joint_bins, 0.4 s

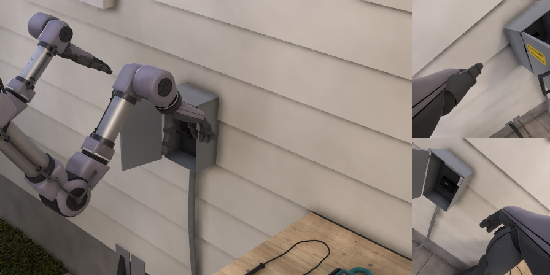R joints 27 5 113 5 -103 2, 549 -291 1124, 0 0 -100, 100 0 0, 96, tips 15 -12 123, 26 105 124, 5 106 125, -16 106 122, -40 102 103. L joints 33 -17 99 -17 -95 -3, 597 180 1126, 0 0 -100, -100 0 0, 29, tips 57 -103 75, 30 -140 101, 5 -154 102, -20 -145 98, -43 -119 90. Torso joints 573. Base. Camera -528 -1381 1920, 65 61 -45, 69 -72 2

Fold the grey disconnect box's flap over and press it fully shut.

128 126 128 126 128 128 255 128 128 128 128 128 128 128 128 128 128 128 128 128 128 128 128 129 128 129 127 128 75 128 128 128 128 128 128 128 128 128 128 128 128 127 126 127 128 128 66 128
